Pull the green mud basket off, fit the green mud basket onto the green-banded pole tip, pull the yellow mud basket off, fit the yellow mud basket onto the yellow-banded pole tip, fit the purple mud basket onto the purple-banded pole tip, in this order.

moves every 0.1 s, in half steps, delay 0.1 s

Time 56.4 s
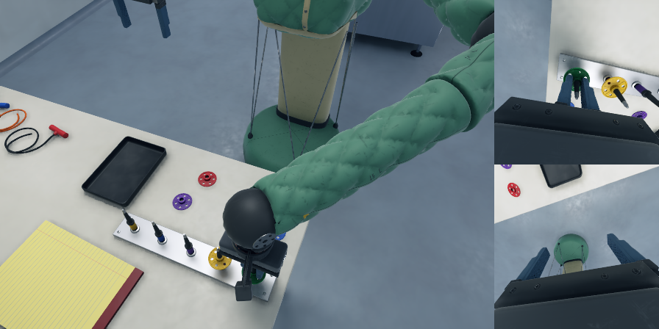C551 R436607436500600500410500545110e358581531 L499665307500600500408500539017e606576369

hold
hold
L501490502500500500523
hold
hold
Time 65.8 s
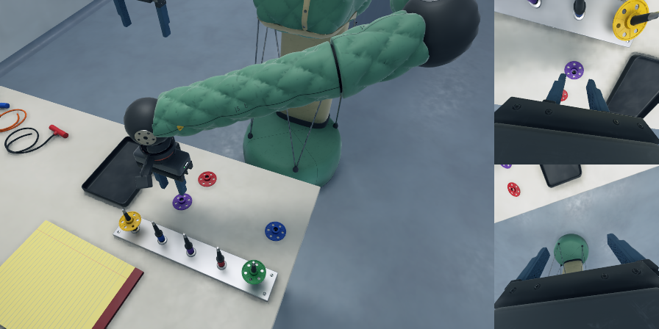C551 R436606437500600500410500545110e358581531 L453663356500600500408500539040e574571371

L505504504
hold
hold
L503496501
hold
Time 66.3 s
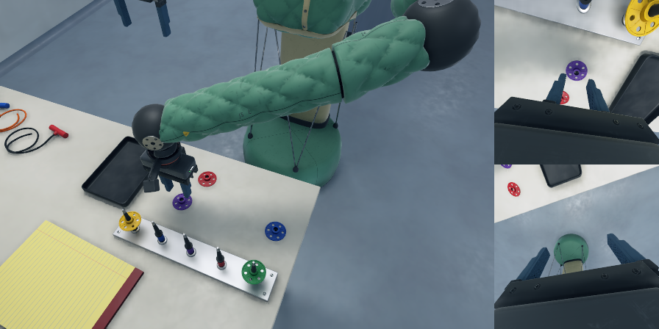C551 R436606437500600500410500545110e358581531 L454667357500600500408500539040e575573371

L503506501
L503522501
L503530501
L501532502
L501528502
L503520501e488520503
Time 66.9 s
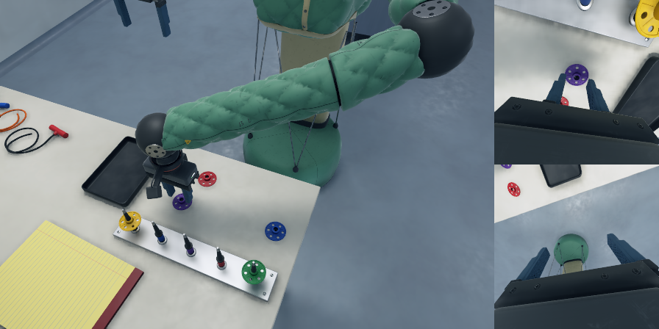C551 R436606437500600500410500545110e358581531 L454673357500600500408500539040e574577371

L503512501e485516503
Le485516503
hold
hold
hold
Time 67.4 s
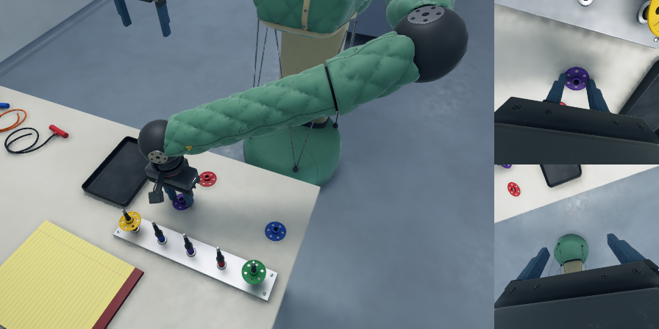C551 R436606437500600500410500545110e358581531 L454677357500600500408500539040e573578371

L503496501498500501460
hold
hold
hold
hold
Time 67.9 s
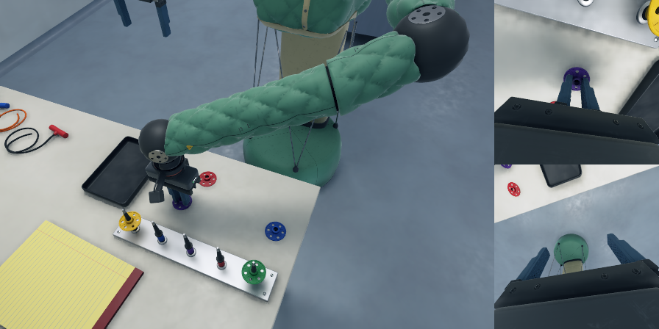C551 R436606437500600500410500545110e358581531 L454677357500600499408500539017e574578371

hold
L503486501
L503466501
L504442495
L508424483e498474501
L511414471e501468502
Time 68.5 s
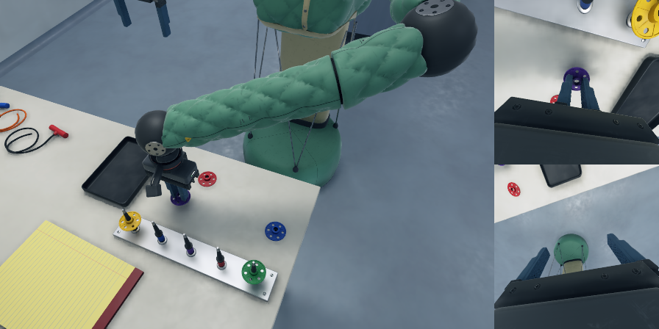C551 R436606437500600500410500545110e358581531 L455668356500600499408500539017e575575371

L513412465e504470502
L515418458e501476502
L517426447e501484502
L523446434e498496501
L525468423e493510500
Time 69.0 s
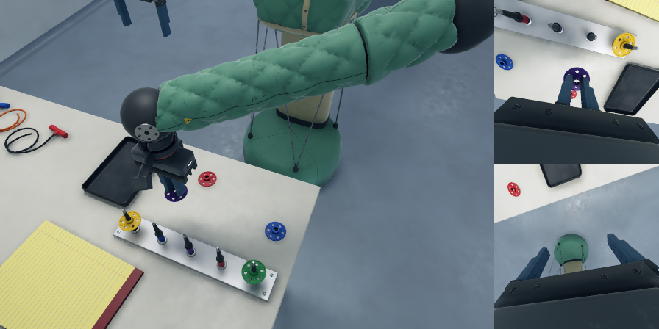C551 R436606437500600500410500545110e358581531 L458647344500600500408500539017e580564371

L524488418e486518500
L526502420e483526500
L522512437e480532499
L513520462e478532500
L508518483e477524501
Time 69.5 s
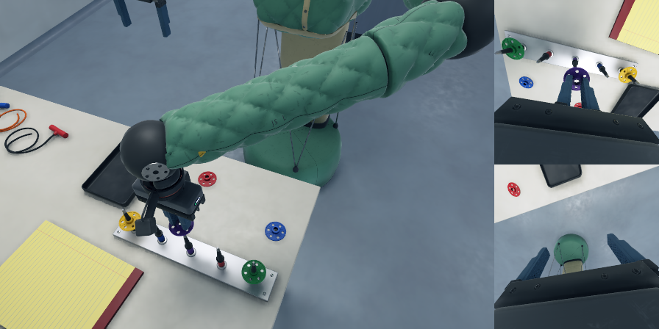C551 R436606437500600500410500545110e358581531 L464647324500600500408500539017e581566371

L504508495
hold
hold
hold
L503508501
L503520501
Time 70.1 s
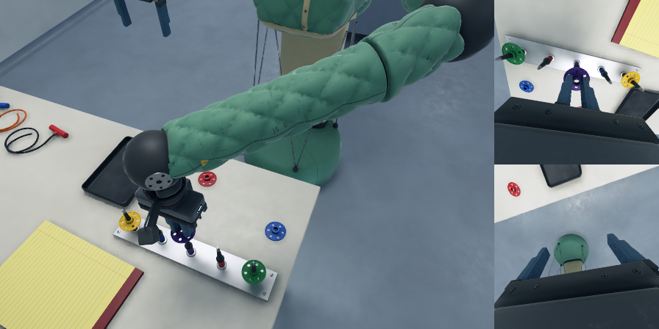C551 R436606437500600500410500545110e358581531 L464649322500600499408500539017e580568371

L502534503
L501540502
L503546501
L503542501e472534502
L502534503e475530502
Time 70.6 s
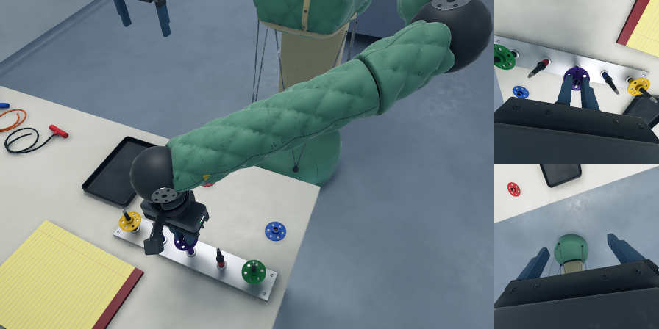C551 R436606437500600500410500545110e358581531 L464659322500600500408500539017e579574371

L502528503e481530503
L504532502e478530503
Re501498494 L503536501
L503534501
L504524502
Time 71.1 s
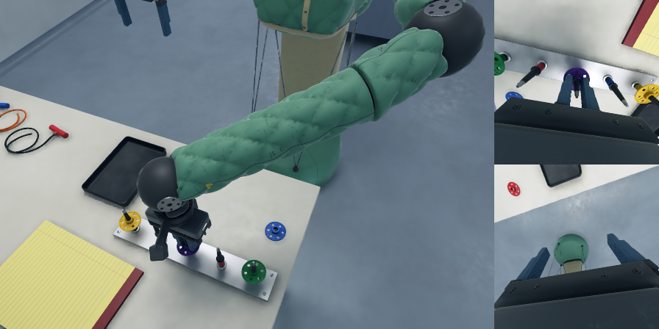C551 R436606437500600500410500545110e358581531 L464665322500600499408500539018e578576371

L504508502
L504494502
L504490502
hold
hold
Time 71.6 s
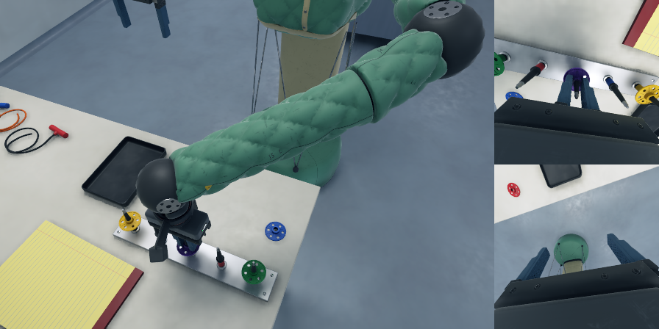C551 R436607437500600500411500545110e358581531 L464665322500600500408500539017e578576371

hold
L501490502
hold
L501490502501500502523
hold
L504490502
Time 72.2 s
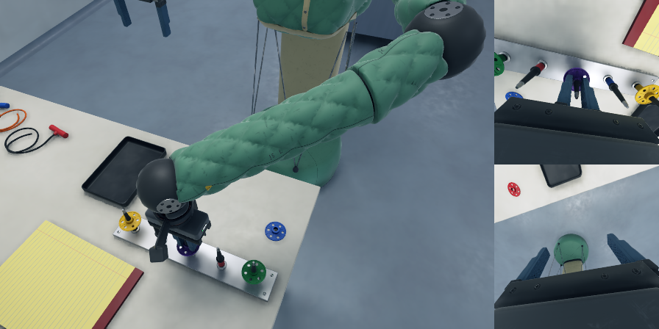C551 R436606437500600500410500545110e358580531 L464665322500600500408500539017e578576371

L504496502
L503496501
L503478501
L503454501
L504428502
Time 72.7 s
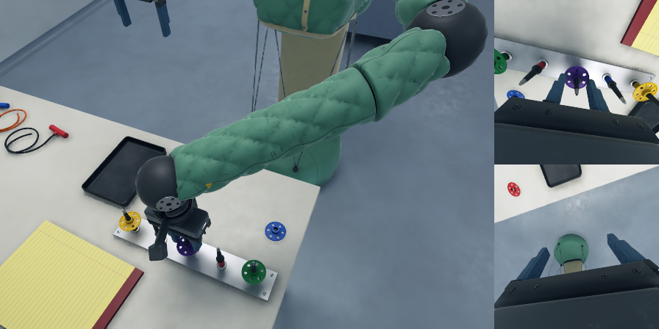C551 R436606437500600500410500545110e358580531 L464662322499600500408499539040e579575371

L504412507e489470502
L508410516e498460504
L516418530
L523434545
L526452553
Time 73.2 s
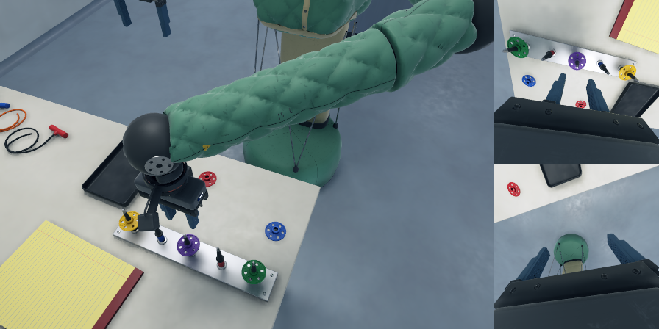C551 R436606437500600500410500545110e358580531 L466641326499600500408499539040e584563371

L523466548
L517476536e506490501
L511490519
hold
hold
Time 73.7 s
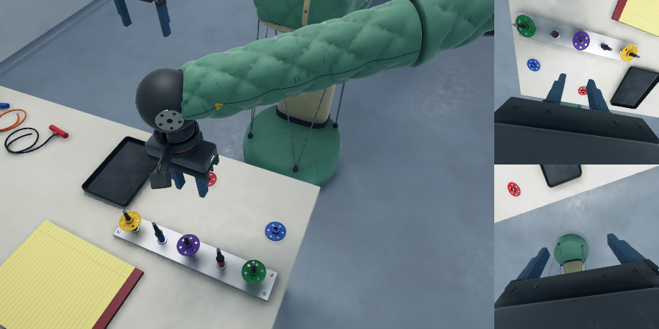C551 R436606437500600500410500545110e358580531 L470633336499600500408500539040e592557371

L503496501
hold
hold
hold
hold
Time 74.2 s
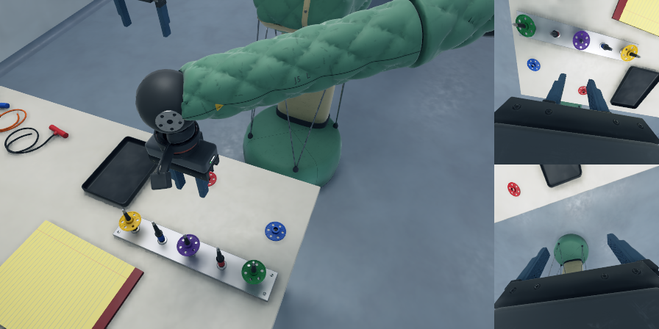C551 R436606437500600500410500545110e358580531 L470633336499600500408499539040e592557371

hold
hold
hold
hold
hold
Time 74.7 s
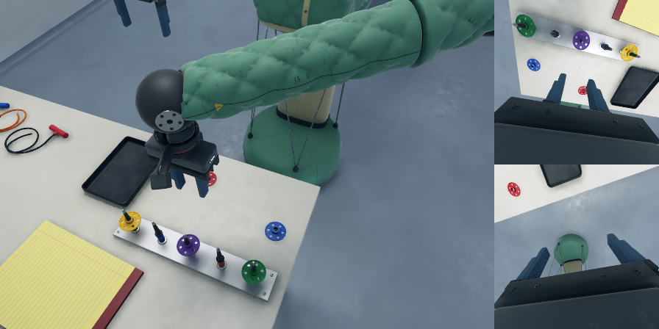C551 R436606437500600500410500545110e358580531 L470633336499600500408500539040e592557371

done
